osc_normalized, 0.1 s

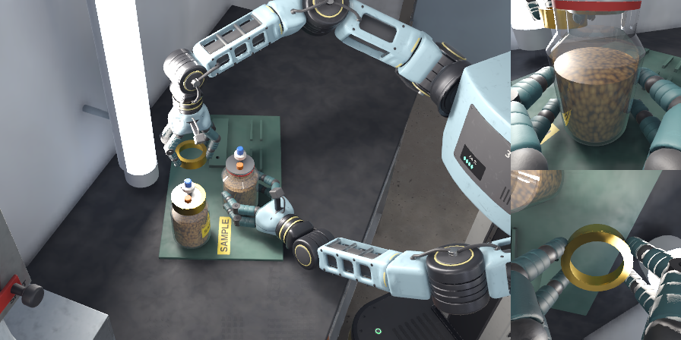R 566 -405 116, 0 0 -100, 99 -13 0, 52, tips 19 -33 130, 19 36 131, -19 35 131, -19 -34 131. L 493 -298 56, 22 -97 -11, -97 -23 0, 72, tips 19 44 131, 19 -44 131, -19 -44 131, -19 43 131. Base. Camera 909 509 1122, -32 -59 -74, -89 46 2

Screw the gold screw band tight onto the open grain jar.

[-0.042, 0.055, 0.124, -0.001, 0.008, 0.085, 0.33, 0.000, 0.000, 0.000, 0.000, 0.000, 0.000, 0.000, 0.000, 0.000, 0.000, 0.000, 0.000, 0.000, 0.000, 0.000, 0.000, 0.000, 0.000, -0.03, 0.000, 0.000, 0.000, 0.000, 0.000, 0.000, 0.000, 0.000, 0.000, 0.000, 0.000, 0.000, 0.000, 0.000, 0.000]
